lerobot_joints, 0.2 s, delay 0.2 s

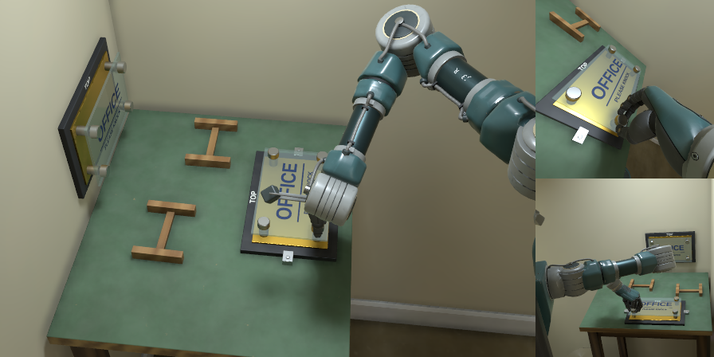R joints 84 78 -113 127 59 -103 164, 321 -379 911, 1 0 -100, -34 -94 0, 17, tips 14 30 124, 24 62 126, 6 62 125, -10 43 56, -22 42 51. Torso joints 750. Base. Camera 597 399 1919, -15 -67 -73, -98 21 1
{"j1.pos": 83.6, "j2.pos": 78.1, "j3.pos": -112.9, "j4.pos": 126.9, "j5.pos": 59.2, "j6.pos": -103.5, "j7.pos": 163.8, "grip.pos": 18, "thumb_x.pos": 14.1, "thumb_y.pos": 29.7, "thumb_z.pos": 124.4, "index_x.pos": 24.3, "index_y.pos": 61.8, "index_z.pos": 125.9, "middle_x.pos": 5.9, "middle_y.pos": 62.0, "middle_z.pos": 125.2, "ring_x.pos": -10.5, "ring_y.pos": 43.4, "ring_z.pos": 55.5, "little_x.pos": -21.9, "little_y.pos": 41.5, "little_z.pos": 51.1, "t1.pos": 750.4, "forward.pos": 0.0, "left.pos": 0.0, "turn_left.pos": 0.0}

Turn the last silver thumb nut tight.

{"j1.pos": 80.8, "j2.pos": 89.8, "j3.pos": -115.3, "j4.pos": 136.9, "j5.pos": 32.6, "j6.pos": -89.2, "j7.pos": 128.9, "grip.pos": 24, "thumb_x.pos": 13.5, "thumb_y.pos": 26.3, "thumb_z.pos": 124.5, "index_x.pos": 24.4, "index_y.pos": 65.2, "index_z.pos": 125.8, "middle_x.pos": 5.8, "middle_y.pos": 64.8, "middle_z.pos": 125.3, "ring_x.pos": -10.7, "ring_y.pos": 43.7, "ring_z.pos": 55.2, "little_x.pos": -21.4, "little_y.pos": 41.5, "little_z.pos": 51.1, "t1.pos": 750.4, "forward.pos": 0.2, "left.pos": -0.2, "turn_left.pos": 0.0}
